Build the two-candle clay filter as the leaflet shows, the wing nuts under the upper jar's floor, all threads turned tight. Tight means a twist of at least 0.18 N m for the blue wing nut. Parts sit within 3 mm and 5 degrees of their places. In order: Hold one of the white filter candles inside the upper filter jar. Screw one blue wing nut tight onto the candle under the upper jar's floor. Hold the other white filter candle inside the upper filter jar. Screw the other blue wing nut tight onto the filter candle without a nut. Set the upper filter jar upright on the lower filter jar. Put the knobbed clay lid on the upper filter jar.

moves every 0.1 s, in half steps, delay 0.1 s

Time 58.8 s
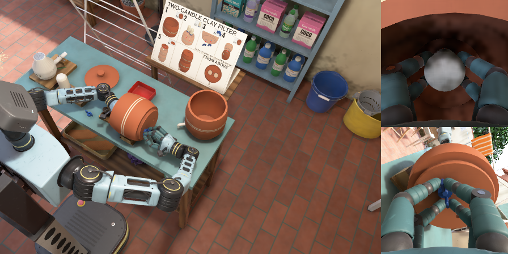C557 R474816441414500552526413543000t519490630i519505630m481512630r481497629e499773353 L453816454566504425507599512033t519525630i519476630m481476630r481525630e346800469

R497498497437500537500t500528482i500462466 Li503535482m503536482r503463480
R497498497455500527500m500460469 Li503536482m503536482r503462480
R499500499474500515500t500527483 Li503536482m503536482r503462480
Rr500535469 Li503536482m503536482r503462480
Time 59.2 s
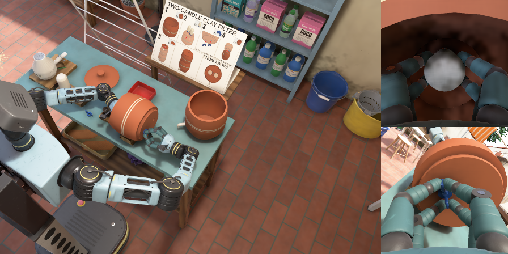C557 R474816441415500552539434564000t519490629i519504630m481511630r481497629e499772353 L453816454566504425507599512033t519525630i519476630m481476630r481525630e346800469

Li503536482m503536482r503462480
Li503535482m503536482r503462480
Li503535482m503536482r503462480
R497498497497500500500 Li503535482m503536482r503463480
R497498497488500505500 Li503535482m503536482r503463480
R497498497480500510500 Li503535482m503536482r503462480
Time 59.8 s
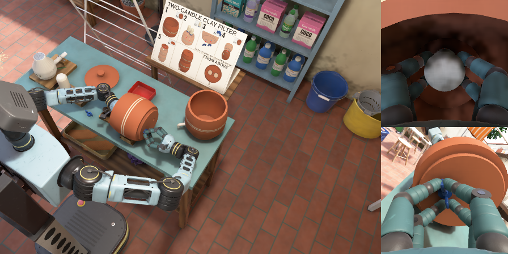C557 R474816441415500552540436565000t519490629i519504630m481512630r481497629e499772353 L453816454566504425507599512033t519525630i519476630m481476630r481525630e346800469

R499498499481500512500 Li503536482m503536482r503462480
Li503536482m503536482r503462480
Li503535482m503536482r503462480
Li503535482m503536482r503462480
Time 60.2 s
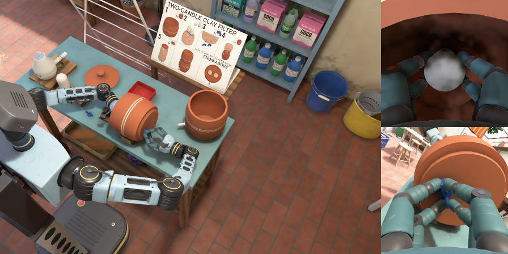C557 R474816441415500552543443570000t519490630i519504630m481512630r481497629e499772353 L453816454566504425507599512033t519525630i519476630m481476630r481525630e346800469

Li503535482m503536482r503462480
Li503535482m503536482r503462480
Rt500522488i500470477m500467478r500528479 L496498498t499484496i503528489m502528488r502470487
Rt500508497i500488494m500488495r500511495 Lt500494499i501510497m501510497r501489497
Rt500499500i500501500m500501500r500499500 Lt500501500i500499500m500499500r500501500
Rt500497500i500503500m500503500r500497500 Lt500503500i500497500m500497500r500503500
Rt500495500i500505500m500504500r500495500 L496498498t500505500i500495500m500495500r500504500
Rt500493501i500512500m500505500r500488501 Lt500510500i500489500m500489500r500510500
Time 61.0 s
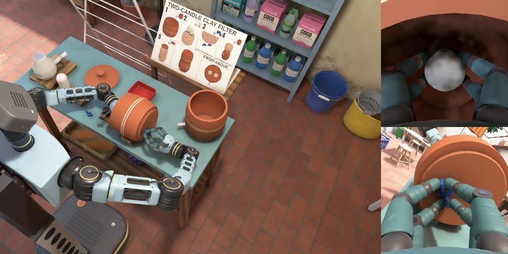C557 R474816441415500552543444571005t518486630i519507630m481515631r481494629e499772353 L453816454566504425508599512040t519528630i519473630m481472630r481529631e346800469

Rt500493501m500505500r500488501 Lt500512500i500489500m500488500r500511500
Rt500498500m500502500r500491501 Lt500507501i500492501m500492501
Rt500501500 Lt500502501i500497501m500497501r500503501
Rm500499500
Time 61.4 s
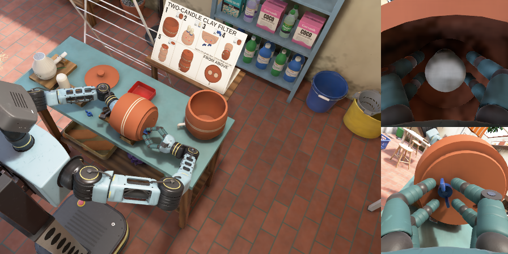C557 R474816441415500552543444571020t518482631i519518631m481519631r481483631e499772353 L453816454566504425508599512059t519538631i519463631m481462631r481538631e346800469

hold
Lr500499500
hold
R497500497509500495500 L496498501
R497500497518500490500 L493498501
R500500497524500484500 L486498505
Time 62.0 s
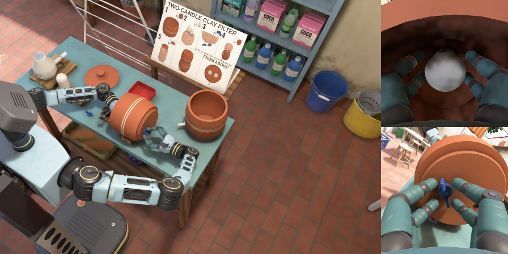C557 R474816441415500552542441569020t518482631i519518631m481518631r481483631e499772353 L453816455566504425508599512058t519537631i519463631m481463631r481537631e345800469

R500498497522500486500 L477498510
R500498497518500490500 L463500519
R500498497509500495500 L450498528501500501500
R506498495r500499500 L443494535504500507500
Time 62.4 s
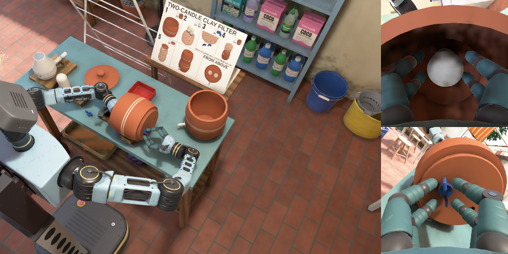C557 R474816441415500552538432562020t518482631i519518631m481518631r481483631e499773353 L448816457566504425507599512058t519537631i519463631m481463631r481537631e341800470

R513498491 L440490540509500516500
R524498484 L442486543513502523500e456468526
R531492478501498499500 L444484545517502528500
R534464475502492493500 L442480543518502529500
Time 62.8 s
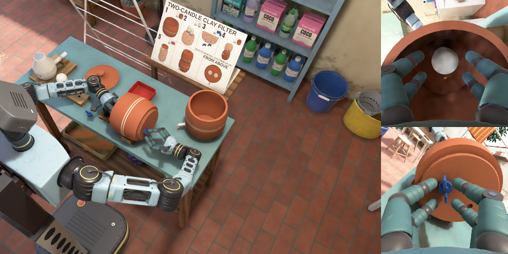C557 R478816439415500552538431562020t518482631i519518631m481518631r481482631e499773352 L439815464565516426497598518058t519537631i519463631m481463631r481537631e334795475

R530430473504486486500 L437476540517500528500
R517396477509472474500 L425470542513502521500
R497378479513460464500 L411464547509504510500
R475378490517452456500e506444510 L396448555513512502500
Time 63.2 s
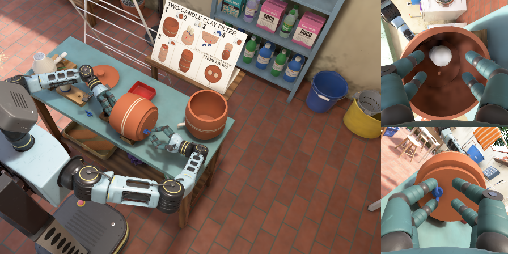C557 R481803435409509541522425563020t518482631i519518631m481518631r481482631e500767349 L429811471562530427485595526058t519537631i519463631m481463631r481537631e325788478

R458388498518448451500 L388436557520520498500
R440404508520444450500 L392424550530532495500
R428418516521444452500 L406422538540542491500
R416430523523444453500 L431430524547550490500
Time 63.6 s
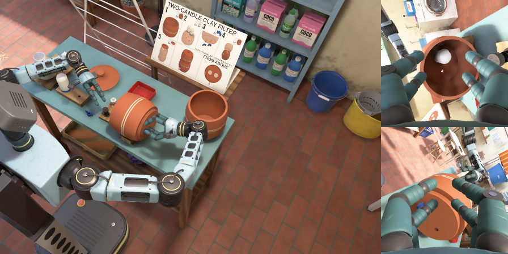C557 R473788435406531516483419556020t518482631i519518631m481518631r481482631e501759354 L412800480552539424491591541058t519537631i519463631m481463631r481537631e318780481

R408442529524444455500 L451442514550554487500
R399456534524442455500 L467458508553556488500
R391468540525442456500 L476470506552554486500
R385480546527442458500e471454609 L481482506553554485500
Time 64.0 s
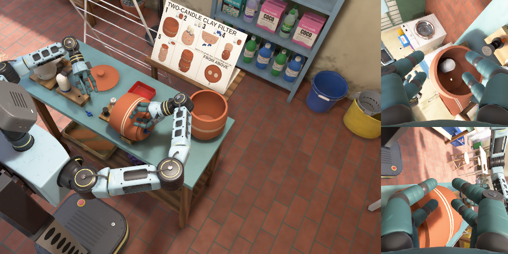C557 R458780440416553493448422534020t518482631i519518631m481518631r481482631e500752367 L405793482534558426513575564058t519537631i519463631m481463631r481537631e321773483

R379490551527442458500e458450618 L480492507553552485500
R375502555528444459500 L478498511555552486500
R373514559529444461500 L474506515556550488500
R373526562531444462500 L470510521557550489500
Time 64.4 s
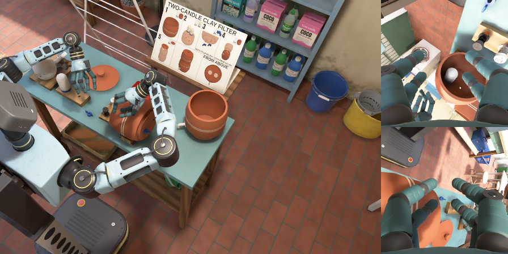C557 R440780449435573477425434503020t518482631i519518631m481518631r481482631e492745386 L401793484520576438539552576058t519537631i519463631m481463631r481537631e324769485

R376538565531444462500 L464514526556550491500
R377550566532444464500 L457518533557550492500
R380560569533444465500 L451520538557550495500
R384572571535442467500 L442520543557550498500
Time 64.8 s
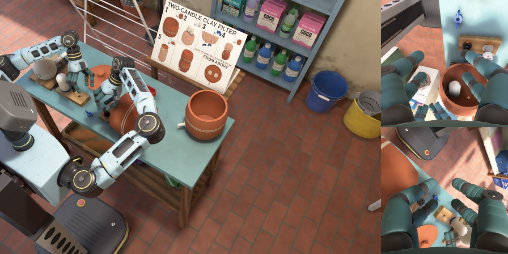C557 R421788460460588474418453468020t518482631i519518631m481518631r481482631e477742405 L395797490510591460562525574058t519537631i519463631m481463631r481537631e320766485

R388584573536442465500 L436518549555550499500
R394596573539442468500 L429516553555550502500
R404606572540444470500 L423514558555550505500
R420608566538448474500 L419510559555552507500
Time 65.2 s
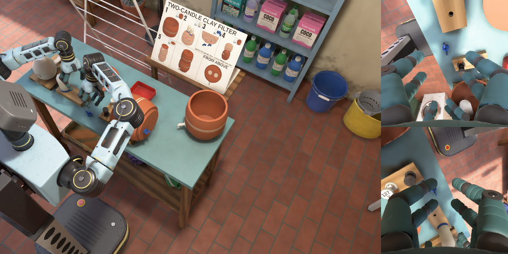C557 R405802472484597482427476436020t518482631i519518631m481518631r481482631e456744419 L384800500504599487581504559058t519537631i519463631m481463631r481537631e312764483

R437606559535452477500 L416506562553552512500
R456596547529460482500 L413500561551554516500
R471584537525468486500 L411498560547552517500
R485556522 L417498555543548518500
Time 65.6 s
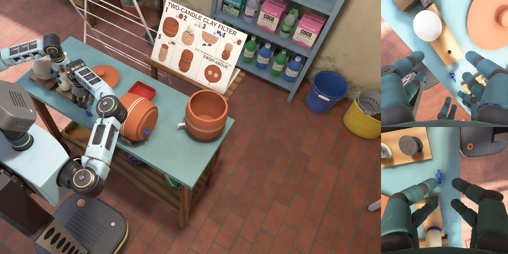C557 R396818481499600495443495418020t518482631i519518631m481518631r481482631e443750423 L370801511498599516594496533058t519537631i519463631m481463631r481537631e300762479

R494532511510490496500 L428498545536542516500
L452498530525528513500
hold
L491498505
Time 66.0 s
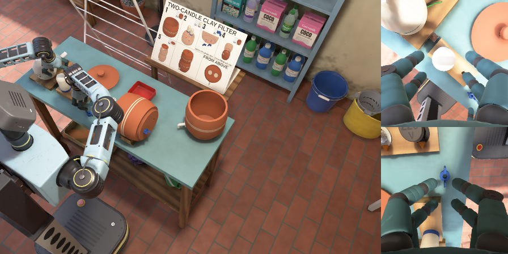C557 R395822483501600500447500415020t518482631i519518631m481518631r481482631e441752424 L361801517496595532599499515058t519537631i519463631m481463631r481537631e293761474

hold
hold
hold
hold
hold
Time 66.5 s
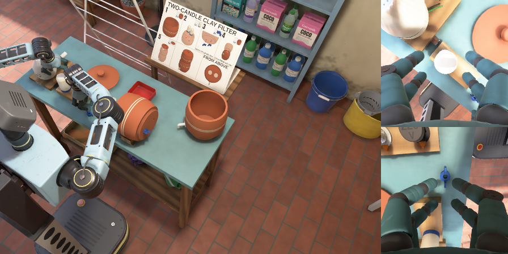C557 R395822483500600500447500415020t518482631i519518631m481518631r481482631e441752424 L361801518495594532599500515058t519537631i519463631m481463631r481537631e292761474

R504498496 L503498495
R506498495
L504498496
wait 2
L502498496
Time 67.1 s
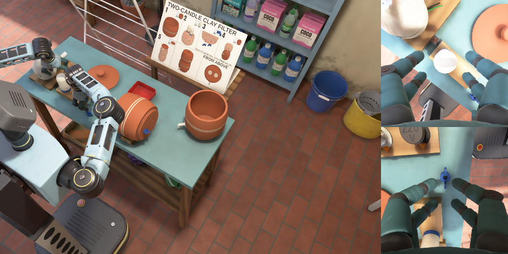C557 R396822483500600500447500415020t518482631i519518631m481518631r481482631e442751424 L361801518495595532599500515058t519537631i519463631m481463631r481537631e293761474

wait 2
R502516496 L502516496
R502532496501502501500 L502538496
R502550496 L503560495
R502560496 L503574495
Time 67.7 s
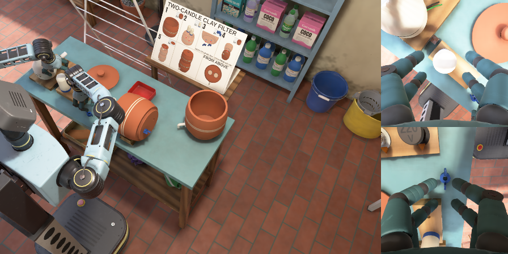C557 R396825483500600500446500416020t518482631i519518631m481518631r481482631e442753424 L361804517495595532599500515058t519537631i519463631m481463631r481537631e293763474

R502564496 L503576495
R502560496 L502570496
R502548496 L502556496
R500532497 L500540497
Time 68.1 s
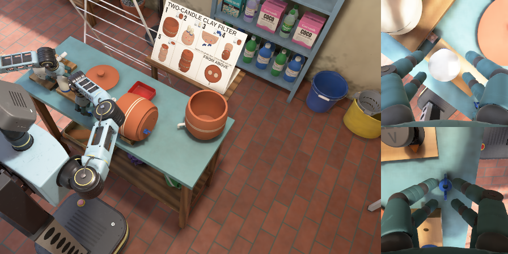C557 R396835483500600500446500416020t518482631i519518631m481518631r481482631e441759424 L362816517495595532599500515058t519537631i519463631m481463631r481537631e292765474

R500518497 L500522497
hold
hold
hold
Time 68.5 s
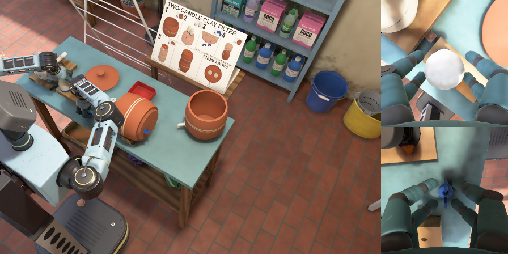C557 R396839483500600500446500416020t518482631i519518631m481518631r481482631e440760424 L362820517495595532599500515058t519537631i519463631m481463631r481537631e292766473

hold
Rt500504500i500496500m500495500r500504500 Lt500488500i500512500m500512500r500488500
hold
Rt500504500m500495500 Lt500488500i500512500m500512500r500488500
Rt500504500i500496500m500495500r500504500 Lt500495498i500508498m500508498r500492498
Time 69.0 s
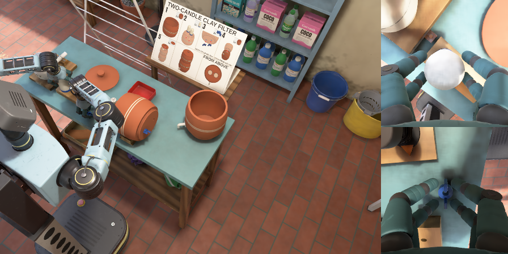C557 R396839483500600500446500416014t518486631i519515631m481515631r481485631e440760424 L362820517496595532599500515040t519528632i519472632m481471632r481528631e292766473

Rt500504500i500496500m500495500r500504500 Lt500486495i500521493m500521493r500479493
Rt500504500m500495500r500504500 Lt500477491i500535485m500535485r500466485
Rt500504500i500496500m500495500r500504500 Lt500481494i500529489m500529489r500472489
Rt500504500i500496500m500495500r500504500 Li500527489m500527489r500474490
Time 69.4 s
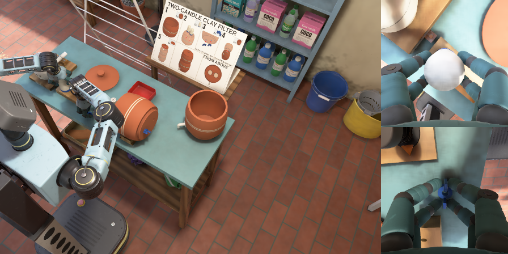C557 R396839483500600500446500416005t518490631i519512631m481509631r481489631e440760424 L362820517495595532599500515034t519525630i519475631m481475631r481525630e292766473

Rt500504500i500496500m500497500r500504500 Lt499484495m500526490
Rt500505498i500493497m500492496r500508497 Li500526490r500475491
Rt500516491i500476486m500475484r500525486 Lm500525490
Rt500525482i500463471m500462469r500537471
R502496496t500527480i500460467m500460465r500540466 L500494497
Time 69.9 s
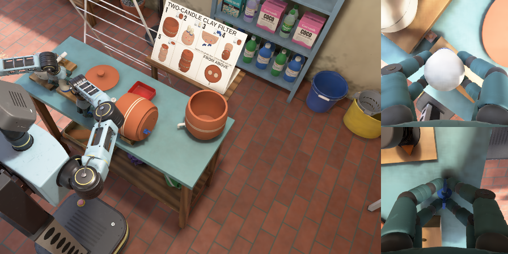C557 R396839483500600500446500416000t518494630i519509630m481507631r481491631e440760424 L362820517495595532599500515034t519525630i519475631m481475631r481525630e292766473

R502490496t500526482 L500490497
R502478496r500539468 L500482497
R499464496 L502472496
R503442497501500501500 L502458496
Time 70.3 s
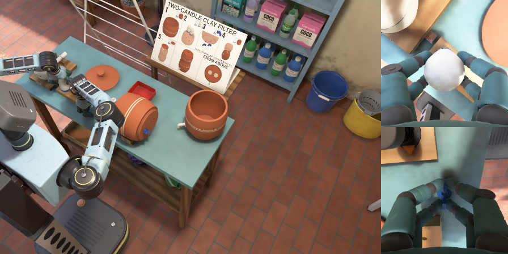C557 R396837483500600500446500416000t518494629i519508630m481506630r481492630e441759424 L362819517496595532599500515034t519525630i519475631m481475631r481525630e292766473

R511416501502500506500 L502444496
R525390501508496515500 L515440490496504493500t499482494i500529488m500529488r500472489
R547370504513494526500 L540446475490508477500t499480493i500532486m500532486r500469487
R565362501516490536500 L569458463484514461500t500477492i500535483m500535483r500465484e496488498
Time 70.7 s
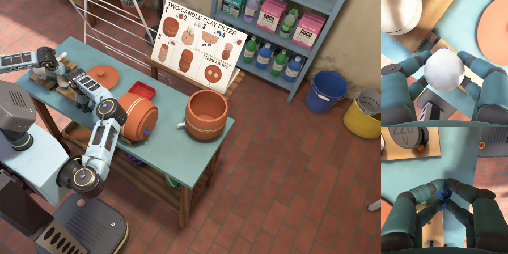C557 R398824483496600503446500416000t518494629i519508630m481506630r481492630e449751422 L363811517498595531599498514034t519525630i519475631m481475631r481525630e292764474

R579364499520488544500 L595466453480518448500e499494499
R587370492523486547500 L613474450477522441500r500466484e501498501
R594376486524484551500 L622482448477524438500t499479492m500534484
R600380478527484554500 L626488449477524435500i500534484r500467485
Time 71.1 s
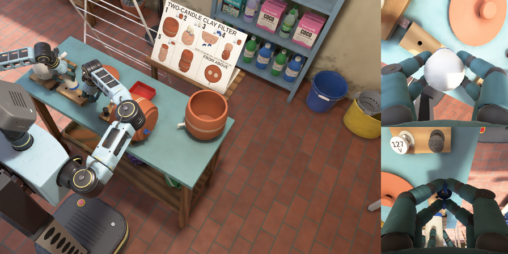C557 R410803483473595513452498412000t518494629i519508630m481506630r481492630e471746411 L378806509526595519596473506033t520524630i519475631m481475631r481524630e292763474

R608384468526484557500 L626492449478524434500t499480493i500533485m500533485r500468486
R619390456529484560500e609536387 L626498449480522432500
R625398442530484561500 L625504451481522431500
R632408431532484563500 L622508450484520431500
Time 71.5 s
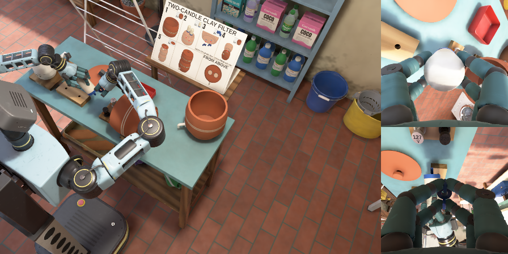C557 R426784479444580523461498408000t518494629i519508630m481506630r481492630e489750394 L399805501558581503581442499033t519524630i519475631m481475631r481525630e295767475

R634422419532486563500 L618514449486520430500
R637442410532488560500 L612520448487518431500
R639462400532492557500 L604524448490518434500
R639490398532494551500 L593526452492514443500
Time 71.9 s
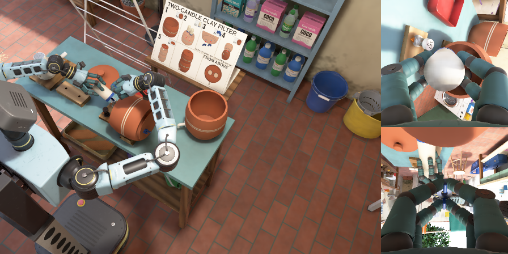C557 R446771467420552529467503406000t518494629i519508630m481506630r481492630e498760373 L418807493583554488554416497033t519524630i519475631m481475631r481524630e300778475

R638518396531498547500 L581524455496508453500
R633552406533502540500 L560518465496504466500
R627582420533506535500t500525484 L535512477
R615608440532508527500
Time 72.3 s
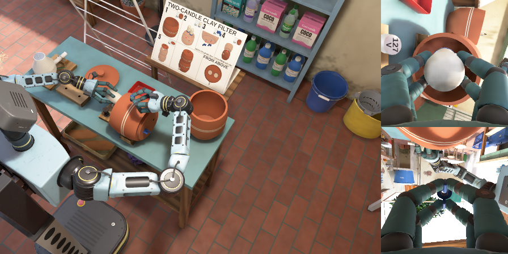C557 R467774451410525536466512407000t518494629i519508630m481506630r481492630e500768355 L431810486593532482532405498033t519524630i519475631m481475631r481524630e306788473

R604628461530510519500e490546485
R590636481528512513500
R574634499524514508500
R557626510521512505500
